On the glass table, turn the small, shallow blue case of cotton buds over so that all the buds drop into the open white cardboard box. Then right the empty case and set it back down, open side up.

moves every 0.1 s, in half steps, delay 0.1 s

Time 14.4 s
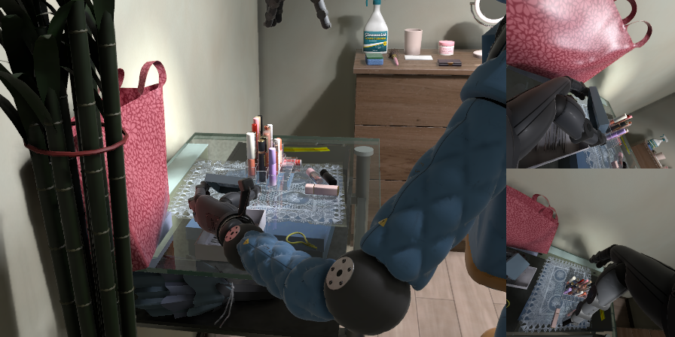C521 R522538554500600500412500548096t517487622i529606624m506607625r482607621e603510592 L489609512536497593593488464082t516499624i528406625m506395624r482397619e533591394

L502478499523506491500
L503480501517504493500
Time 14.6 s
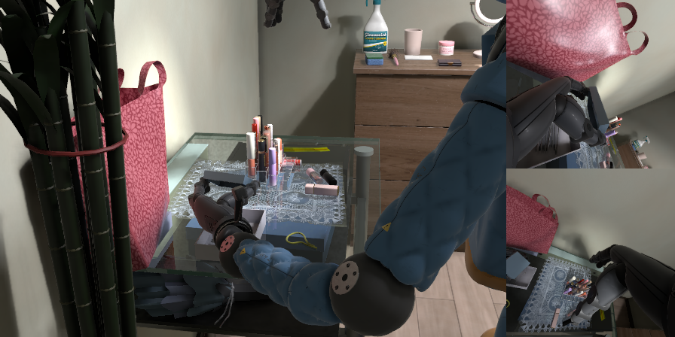C521 R522538554500600500412500548096t517487622i529606624m506607625r482607621e603510592 L489606511538485591591488460082t516499624i528406625m506395624r482397619e534593397

hold
L502494499
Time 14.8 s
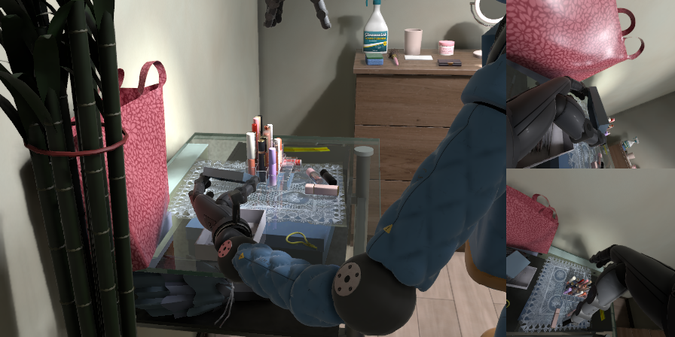C521 R522538554500600500412500548096t517487622i529606624m506607625r482607621e603510592 L489604511539478589590488458082t516499624i528406625m506395624r482397619e535594398

hold
L502496499
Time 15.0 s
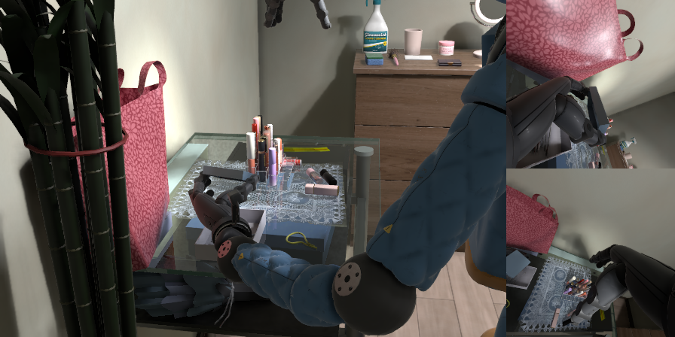C521 R522538554500600500412500548096t517487622i529606624m506607625r482607621e603510592 L489604511539478589590488457082t516499624i528406625m506395624r482397619e535594398

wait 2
L503496501
L504496502
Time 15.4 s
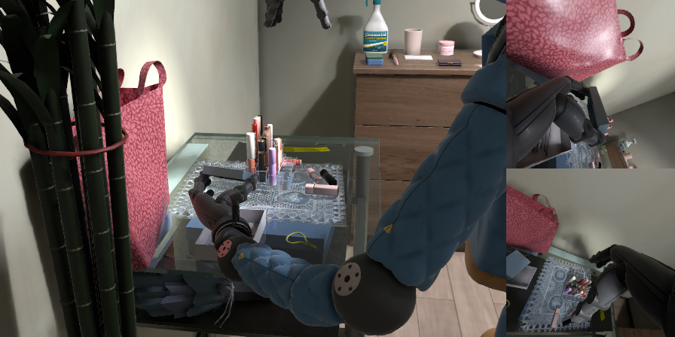C521 R522538554500600500412500548096t517487622i529606624m506607625r482607621e603510592 L489604511539478589590488458082t516499624i528406625m506395624r482397619e535594398

hold
hold
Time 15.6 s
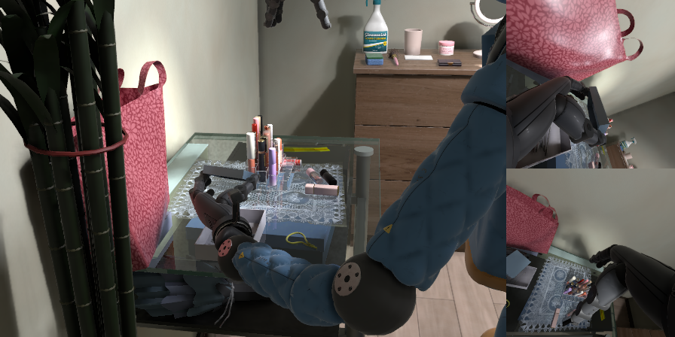C521 R522538554500600500412500548096t517487622i529606624m506607625r482607621e603510592 L489604512539478589590488458082t516499624i528406625m506395624r482397619e535594398

hold
L502498499495500503500
L501498497486498508500
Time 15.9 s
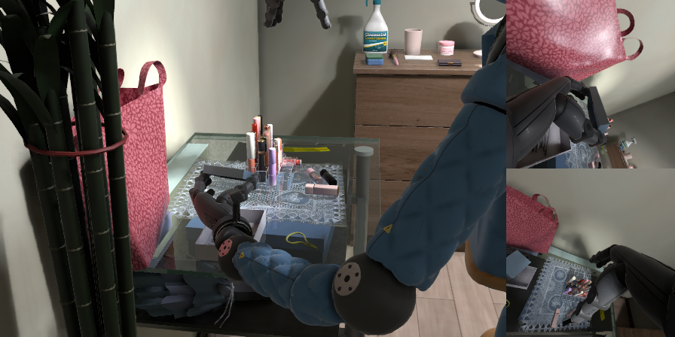C521 R522538554500600500412500548096t517487622i529606624m506607625r482607621e603510592 L489604512539478589590488458082t516499624i528406625m506395624r482397619e535594398

L501498497478496510500
L501498497472496512500
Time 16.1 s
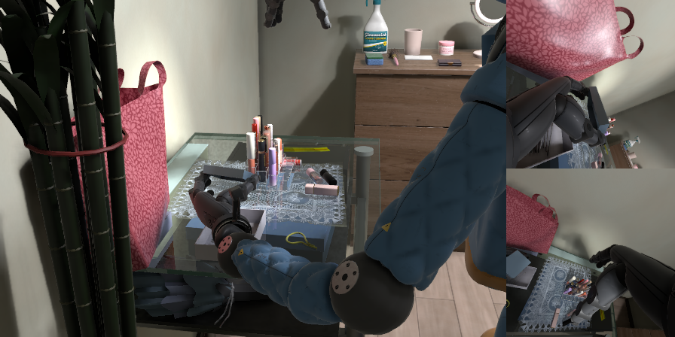C521 R522538554500600500412500548096t517487622i529606624m506607625r482607621e603510592 L489604512539481590590488458082t516499624i528406625m506395624r482397619e534592397

L501498497469496514500
L501498497467496515500
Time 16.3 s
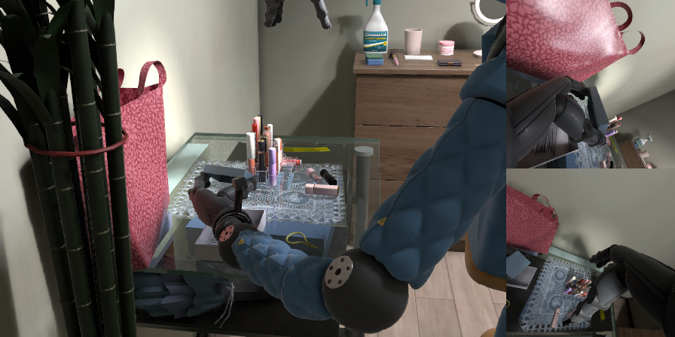C521 R522538554500600500412500548096t517487622i529606624m506607625r482607621e603510592 L489605512538495592591488462082t516499624i528406625m506395624r482397619e531589393

L503498498467496515500
L503498498467496515500
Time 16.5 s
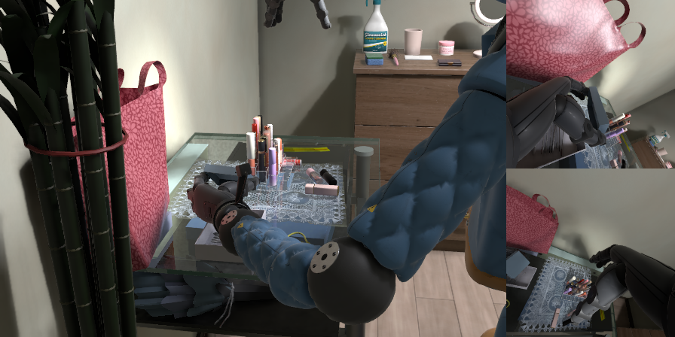C521 R522538554500600500412500548096t517487622i529606624m506607625r482607621e603510592 L489605511537505593592488464082t516499624i528406625m506395624r482397619e526583390

L503498498466496513500
L503498498466496513500
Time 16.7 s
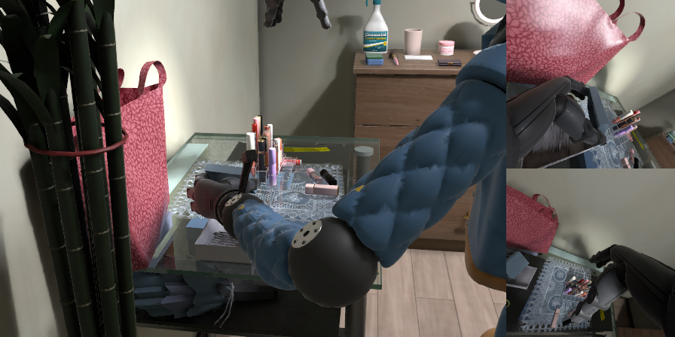C521 R522538554500600500412500548096t517487622i529606624m506607625r482607621e603510592 L489606511534522591594489468082t516499624i528406625m506395624r482397619e521576389

L509498495466496513500
L515500494464498514500
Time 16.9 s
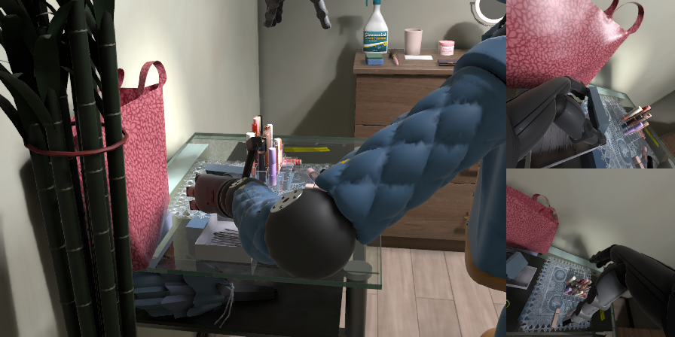C521 R522538554500600500412500548096t517487622i529606624m506607625r482607621e603510592 L489606511531535588595490471082t516499624i528406625m506395624r482397619e515568389

L521500492464498514500
L526500489465498511500
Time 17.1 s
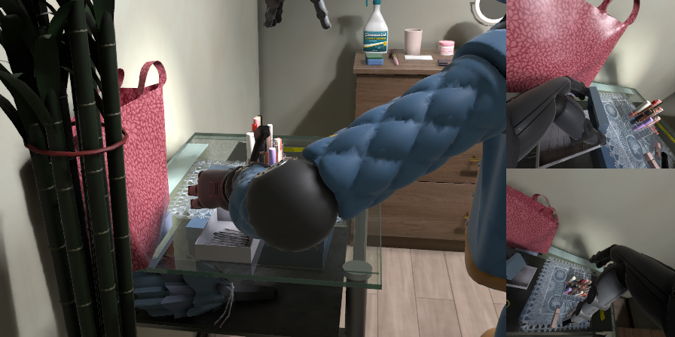C521 R522538554500600500412500548096t517487622i529606624m506607625r482607621e603510592 L490607510528549583596491474082t516499624i528406625m506395624r482397619e511560390

L531500486465498511500
L534498487465498511500
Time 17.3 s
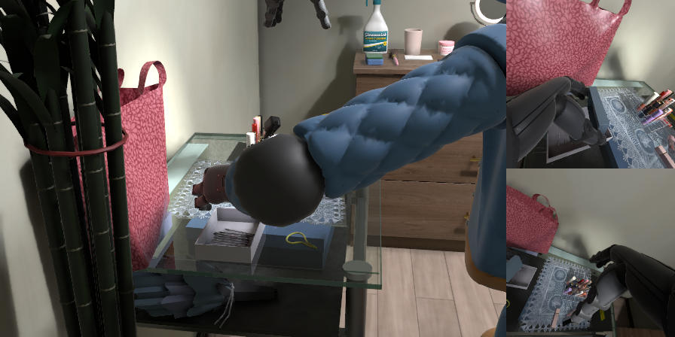C521 R522538554500600500412500548096t517487622i529606624m506607625r482607621e603510592 L493608509524560576597492476082t516499624i528406625m506395624r482397619e508555392

L539498487465498511500
L541500483465498511500
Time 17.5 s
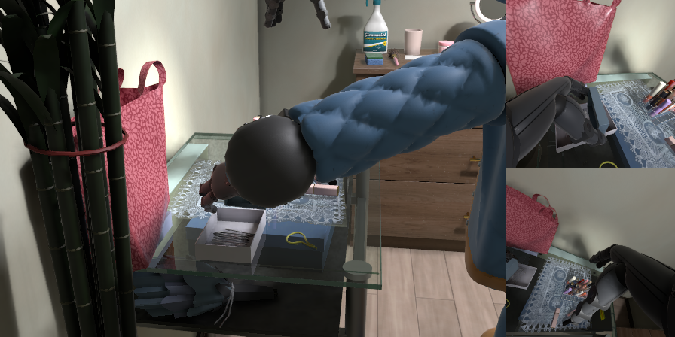C521 R522538554500600500412500548096t517487622i529606624m506607625r482607621e603510592 L496608507520571567597493478082t516499624i528406625m506395624r482397619e506551395

L545500481465498511500
L546500480465498511500
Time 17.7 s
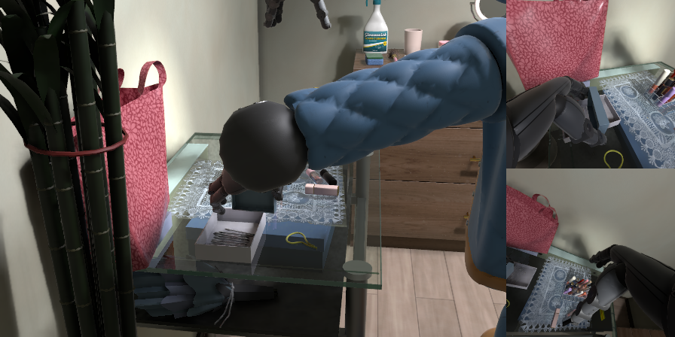C521 R522538554500600500412500548096t517487622i529606624m506607625r482607621e603510592 L500609504517580557598494480082t516499624i528406625m506395624r482397619e505548398

L547500482464498509500
L547500482464498509500e489480562
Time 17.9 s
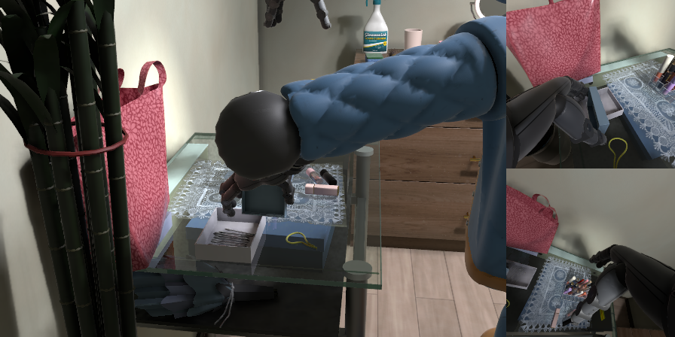C521 R522538554500600500412500548096t517487622i529606624m506607625r482607621e603510592 L504609503514586549598495481082t516499624i528406625m506395624r482397619e504547402

L549500481465498511500
L552500482465498511500
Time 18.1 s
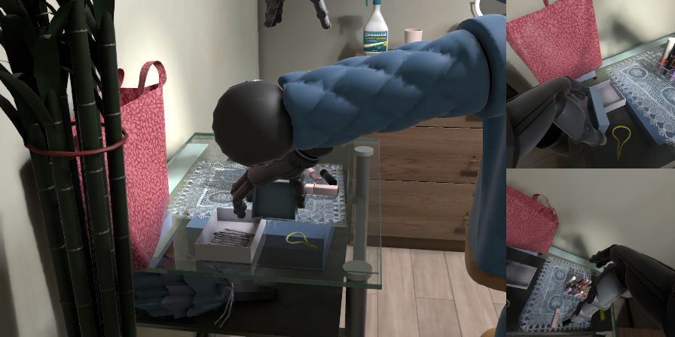C521 R522538554500600500412500548096t517487622i529606624m506607625r482607621e603510592 L510610499509594533598497483082t516499624i528406625m506395624r482397619e502545409

L552502482464498509500e501488578
L549502481464498509500e506484582
